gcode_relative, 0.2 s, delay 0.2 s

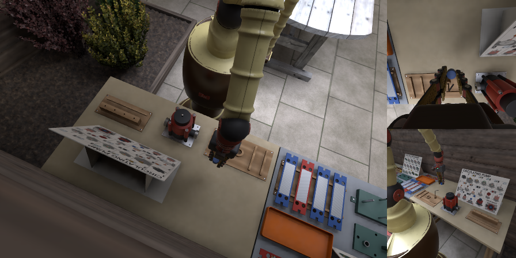R 540 170 957, 1 1 -100, 0 -100 -1, 24. Base. Camera 827 124 1756, -41 -9 -91, -39 92 8

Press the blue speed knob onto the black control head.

G91 G1 X-26.9 Y-45.1 Z12.5 A0.0 B0.0 C0.0 S0.2
